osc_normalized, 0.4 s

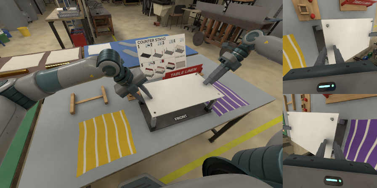R 464 -539 150, 0 53 -85, 0 -85 -53, 30. L 464 -166 151, 1 -53 -85, 1 -85 53, 30. Base. Camera 132 -29 553, 66 -22 -72, -31 -95 0

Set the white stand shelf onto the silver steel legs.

[0.001, 0.005, -0.127, 0.000, 0.000, 0.000, 0.65, 0.000, -0.001, -0.129, 0.000, 0.000, 0.000, 0.65, 0.000, 0.000, 0.000]
